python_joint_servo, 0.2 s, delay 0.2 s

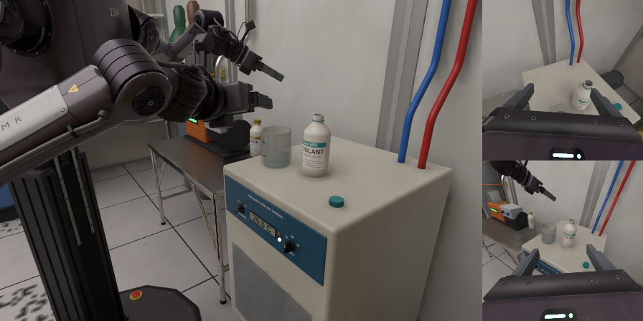R joints 12 45 -13 126 -55 5 -138, 435 -30 1069, 28 92 -28, 95 -23 19, 92. L joints 154 112 -139 143 -71 -49 -55, 462 378 1097, 82 27 -51, 28 -96 -5, 110. Torso joints 743. Camera 549 -612 1184, -20 91 -36, 98 20 -3
right.servo_j([0.202, 0.784, -0.223, 2.206, -0.953, 0.096, -2.401])
right.gripper.move(0.092)
left.servo_j([2.683, 1.960, -2.422, 2.493, -1.239, -0.856, -0.965])
left.gripper.move(0.110)
torso.move(0.743)

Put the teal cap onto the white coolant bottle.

right.servo_j([0.243, 0.692, -0.355, 2.118, -0.894, -0.105, -2.433])
right.gripper.move(0.089)
left.servo_j([2.548, 1.401, -2.573, 2.436, -1.157, -0.935, -0.386])
